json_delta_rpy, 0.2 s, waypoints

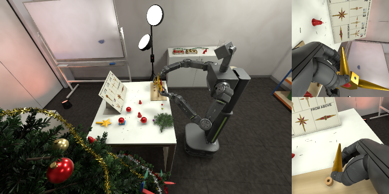R 676 -108 1087, 13 77 -63, 96 -26 -13, 14, tips 13 26 104, 20 51 105, 6 54 105, -8 35 47, -18 34 43. L 592 122 1193, 44 -76 47, -81 -11 57, 15, tips 13 -25 105, 20 -52 105, 6 -52 105, -9 -36 47, -18 -35 43. Base. Camera 533 1069 1916, 17 -73 -66, -98 -17 -7

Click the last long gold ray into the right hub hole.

{"right": {"position": {"x": -11.7, "y": 12.6, "z": 19.2}, "rotation": {"roll": 12.4, "pitch": 3.5, "yaw": -1.1}, "grip": 0.01, "thumb": {"thumb_x": 1.7, "thumb_y": 19.4, "thumb_z": -7.3}, "index": {"index_x": -2.3, "index_y": -10.4, "index_z": -3.9}, "middle": {"middle_x": -0.7, "middle_y": -11.0, "middle_z": -4.7}, "ring": {"ring_x": -0.1, "ring_y": 0.2, "ring_z": -0.3}, "little": {"little_x": 0.4, "little_y": -0.3, "little_z": 0.0}}, "left": {"position": {"x": 0.1, "y": 0.8, "z": 0.0}, "rotation": {"roll": 0.4, "pitch": 0.1, "yaw": -0.4}, "grip": 0.00, "thumb": {"thumb_x": 1.3, "thumb_y": -19.6, "thumb_z": -6.7}, "index": {"index_x": -1.9, "index_y": 9.6, "index_z": -3.6}, "middle": {"middle_x": -1.7, "middle_y": 11.1, "middle_z": -5.7}, "ring": {"ring_x": 0.3, "ring_y": 0.2, "ring_z": 0.0}, "little": {"little_x": 0.6, "little_y": 0.8, "little_z": 0.7}}, "base": {"forward": -0.4, "left": -0.2, "turn_left": -0.1}}
